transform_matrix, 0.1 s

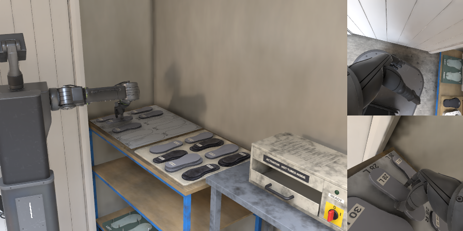R 445 -530 889, 0 0 -100, 95 31 0, 28, tips 13 10 104, 12 63 105, 6 38 53, -8 36 47, -18 35 43. L 155 10 471, -3 -88 -48, -53 -39 75, 81, tips 13 10 103, 18 -89 104, 3 -90 105, -10 -90 102, -24 -88 86. Base. Camera -1863 -92 1804, 88 -30 -36, -32 -95 0
right matrix: -0.314 0.949 -0.005 0.445 0.949 0.314 0.000 -0.530 0.002 -0.004 -1.000 0.889; gripper: 0.028; thumb: 0.013 0.010 0.104; index: 0.012 0.063 0.105; middle: 0.006 0.038 0.053; ring: -0.008 0.036 0.047; little: -0.018 0.035 0.043
left matrix: 0.847 -0.531 -0.029 0.155 -0.278 -0.395 -0.876 0.010 0.453 0.750 -0.482 0.471; gripper: 0.081; thumb: 0.013 0.010 0.103; index: 0.018 -0.089 0.104; middle: 0.003 -0.090 0.105; ring: -0.010 -0.090 0.102; little: -0.024 -0.088 0.086
base: 0.000 0.000 0.000

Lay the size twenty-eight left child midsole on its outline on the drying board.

right matrix: -0.313 0.950 0.001 0.468 0.950 0.313 -0.003 -0.522 -0.003 0.000 -1.000 0.876; gripper: 0.013; thumb: 0.013 0.023 0.103; index: 0.014 0.050 0.102; little: -0.018 0.034 0.044
left matrix: 0.847 -0.531 -0.029 0.155 -0.277 -0.393 -0.877 0.010 0.454 0.751 -0.480 0.471; ring: -0.011 -0.090 0.102
base: 0.000 0.000 0.001
